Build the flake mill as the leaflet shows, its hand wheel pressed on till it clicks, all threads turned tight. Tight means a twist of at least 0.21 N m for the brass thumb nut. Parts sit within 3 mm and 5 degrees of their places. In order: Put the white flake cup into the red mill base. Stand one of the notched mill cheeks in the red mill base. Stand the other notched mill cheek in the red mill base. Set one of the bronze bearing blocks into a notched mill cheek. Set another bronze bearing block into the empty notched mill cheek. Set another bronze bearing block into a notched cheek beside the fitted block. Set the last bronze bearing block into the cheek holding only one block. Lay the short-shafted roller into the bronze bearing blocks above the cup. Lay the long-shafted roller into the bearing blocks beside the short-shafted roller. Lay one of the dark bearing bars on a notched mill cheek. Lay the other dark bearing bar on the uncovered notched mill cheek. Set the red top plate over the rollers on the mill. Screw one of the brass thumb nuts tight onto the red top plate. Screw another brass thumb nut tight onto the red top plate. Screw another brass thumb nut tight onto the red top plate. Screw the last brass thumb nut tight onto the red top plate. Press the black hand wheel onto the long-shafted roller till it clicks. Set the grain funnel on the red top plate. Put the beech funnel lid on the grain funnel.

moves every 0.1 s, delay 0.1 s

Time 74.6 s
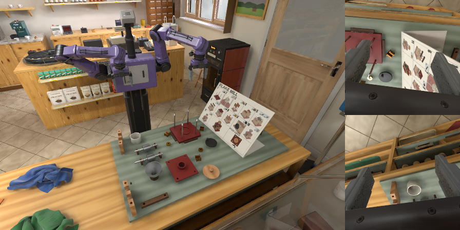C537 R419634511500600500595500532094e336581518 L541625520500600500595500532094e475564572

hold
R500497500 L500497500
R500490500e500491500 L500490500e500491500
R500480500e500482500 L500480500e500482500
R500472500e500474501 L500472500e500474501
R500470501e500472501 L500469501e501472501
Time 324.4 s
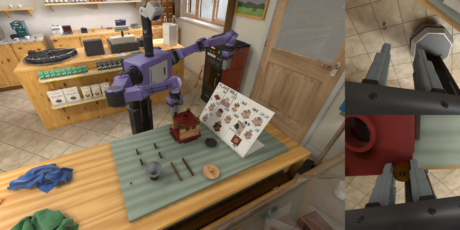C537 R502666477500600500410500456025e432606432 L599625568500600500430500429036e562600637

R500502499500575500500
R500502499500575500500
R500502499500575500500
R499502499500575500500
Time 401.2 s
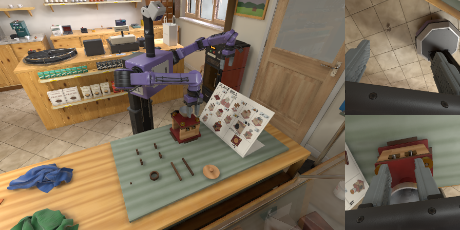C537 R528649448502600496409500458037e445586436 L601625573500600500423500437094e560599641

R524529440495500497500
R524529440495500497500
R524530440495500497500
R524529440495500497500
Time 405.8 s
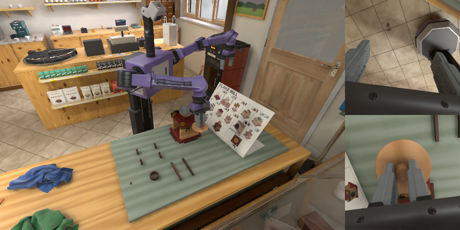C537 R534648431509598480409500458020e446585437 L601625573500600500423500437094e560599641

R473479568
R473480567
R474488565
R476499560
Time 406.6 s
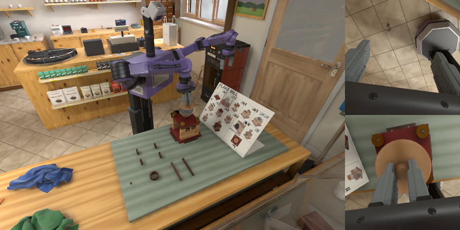C537 R520642469509598480409500458020e442579440 L601625573500600500423500437094e560599641

hold
hold
hold
hold
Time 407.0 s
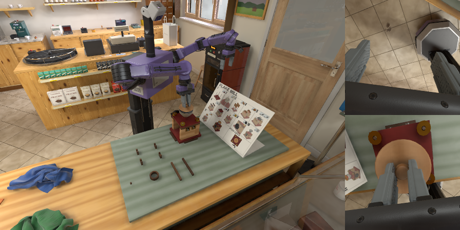C537 R520645469508598481409500458020e442580439 L601625573500600500423500437094e560599641

R500503500
R500507500
R500510501
R500511501
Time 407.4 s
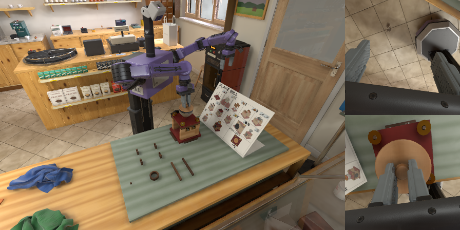C537 R520646469508598481409500458020e443580439 L601625573500600500423500437094e560599641

R500508501
hold
hold
hold
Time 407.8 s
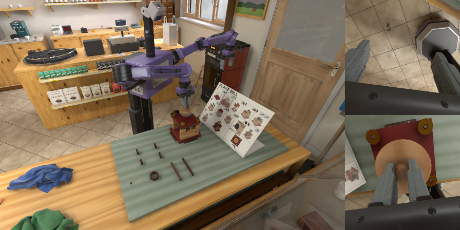C537 R520649470508598481409500458020e443581439 L601625573500600500423500436094e560599641

R500500500501500500511
hold
hold
hold
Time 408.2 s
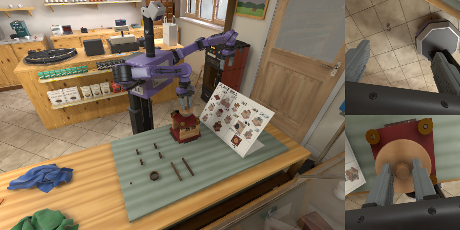C537 R520649470508598481409500458031e443581439 L601625573500600500423500436094e560599641

R500499500
R500490500
R499478500
R497463503
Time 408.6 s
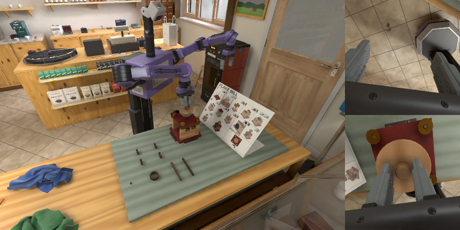C537 R520647470508598482409500458031e443581439 L601625573500600500423500436094e560599641

R493454508500500500540
R487451517500500500540
R482455524500500500540
R481463526500500500527
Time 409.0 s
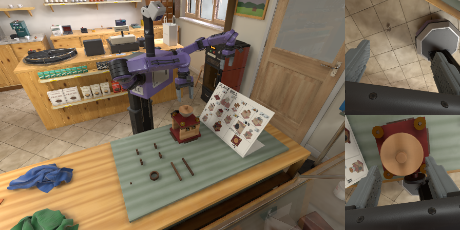C537 R517633473509598482409500458071e440576441 L601625573500600500423500436094e560599641

R484472522
R489484513
R495492506
hold
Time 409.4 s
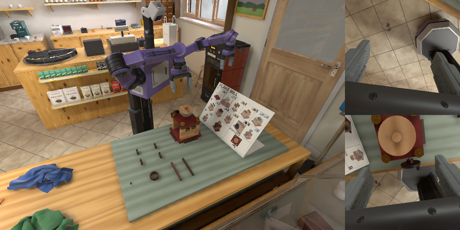C537 R512624479509598481409500458094e437572444 L601625573500600500423500436094e560599641

hold
R500500500
hold
hold
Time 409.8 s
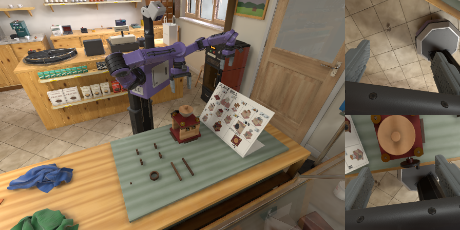C537 R512624479509598482409500458094e437572444 L601625573500600500423500437094e560599641

hold
hold
hold
hold
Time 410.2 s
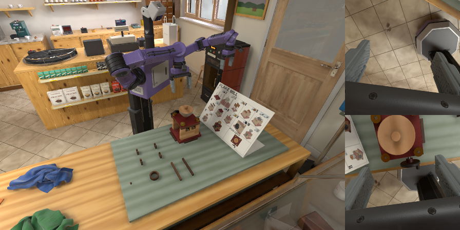C537 R512624479509598482409500458094e437572444 L601625573500600500423500436094e560599641

hold
hold
hold
hold
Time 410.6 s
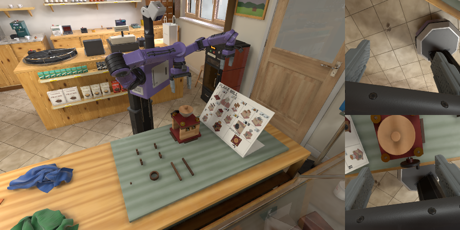C537 R512624479509598482409500458094e437572444 L601625573500600500423500436094e560599641

done
